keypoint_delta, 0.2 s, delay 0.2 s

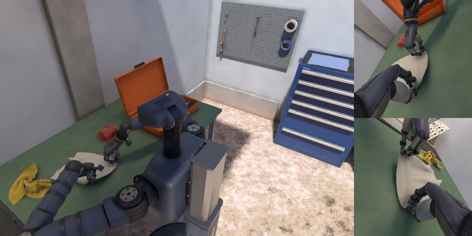R -360 989 959, 0 100 0, -89 0 -47, 0, tips 16 41 122, 23 56 124, 6 55 123, -10 42 56, -22 42 51. L -421 940 784, 0 100 0, 10 0 -100, 2, tips 15 -39 123, 24 -57 125, 6 -57 124, -11 -43 56, -22 -42 51. Base. Camera 1803, 0 58 82, 100 -1 0

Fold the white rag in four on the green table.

R500499501t500503499i500496501m500496501r500500500l500500500 L500498500499500504500500495t501494498i499503499m500502499r500500500l501501501 B500500500
